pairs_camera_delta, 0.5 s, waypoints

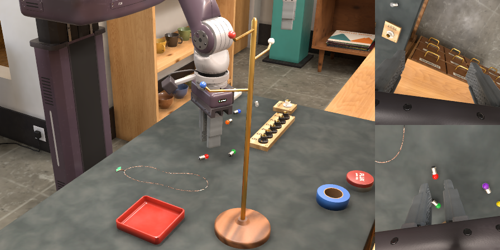R 48 28 1002, 0 89 46, -41 -41 81, 22. L 273 -284 1272, 0 90 44, 26 -43 87, 94. Camera 526, -1 -89 -45

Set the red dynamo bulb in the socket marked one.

R: position x=+3 y=+18 z=+9 rotation rx=+0.1 ry=-0.7 rz=-0.3 grip=-5 | L: position x=+0 y=+0 z=+0
